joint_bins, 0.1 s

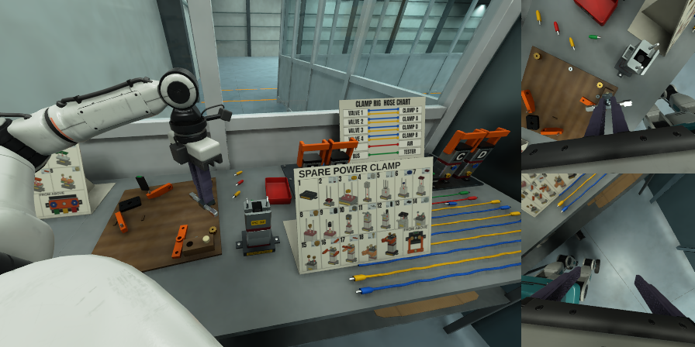R joints 144 76 -101 129 -52 113 -120, 260 -310 328, 0 0 -100, 0 -100 0, 128. L joints 103 83 -86 121 101 -104 34, 343 376 212, -1 0 -100, -9 -100 0, 13. Torso joints 377. Base. Head 36 36. Camera 141 52 541, 65 48 -59, 59 -81 0

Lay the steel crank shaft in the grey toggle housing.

128 128 128 128 128 128 128 255 138 110 122 120 134 128 168 0 128 128 128 128 128 128
